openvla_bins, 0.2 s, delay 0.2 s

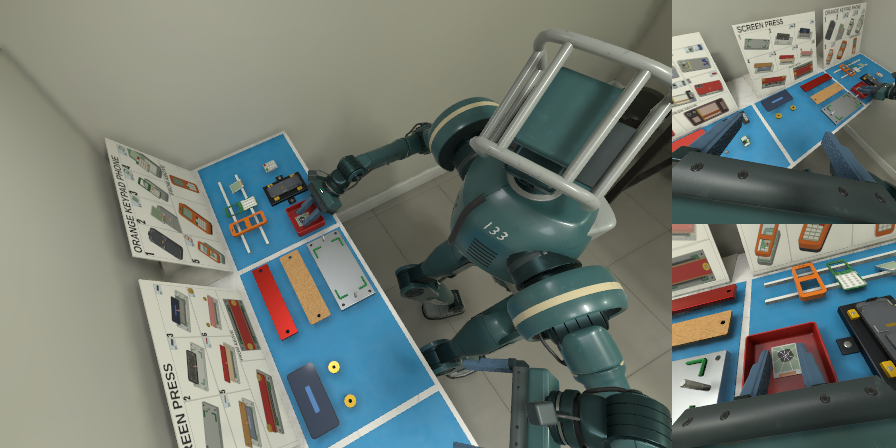R -97 -22 1153, -67 65 37, -45 -75 48, 35. L 202 276 581, -71 20 68, 29 -80 53, 110. Base. Camera 988, -9 -50 -86

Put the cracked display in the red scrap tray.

128 128 128 128 128 128 116 128 128 128 128 128 128 255 128 128 128
